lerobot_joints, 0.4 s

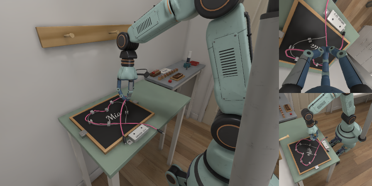R joints -3 6 104 12 67 -100, 388 72 929, -16 19 -97, -12 97 21, 0, tips 0 -5 147, 5 3 148, -10 6 148. Torso joints 129. Base. Camera -10 448 1271, 56 -66 -50, -75 -66 3
{"j1.pos": -3.4, "j2.pos": 5.5, "j3.pos": 104.0, "j4.pos": 11.5, "j5.pos": 67.5, "j6.pos": -99.7, "grip.pos": 0, "thumb_x.pos": 0.0, "thumb_y.pos": -5.3, "thumb_z.pos": 147.0, "index_x.pos": 4.6, "index_y.pos": 3.3, "index_z.pos": 147.6, "middle_x.pos": -9.8, "middle_y.pos": 5.8, "middle_z.pos": 147.8, "t1.pos": 128.6, "forward.pos": 0.0, "left.pos": 0.0, "turn_left.pos": 0.0}

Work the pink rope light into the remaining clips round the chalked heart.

{"j1.pos": -3.1, "j2.pos": 4.0, "j3.pos": 106.4, "j4.pos": 12.6, "j5.pos": 65.6, "j6.pos": -94.9, "grip.pos": 26, "thumb_x.pos": 0.0, "thumb_y.pos": 21.0, "thumb_z.pos": 128.7, "index_x.pos": -25.8, "index_y.pos": -15.1, "index_z.pos": 118.3, "middle_x.pos": 24.2, "middle_y.pos": -13.8, "middle_z.pos": 119.2, "t1.pos": 128.6, "forward.pos": -0.1, "left.pos": -0.1, "turn_left.pos": 0.0}
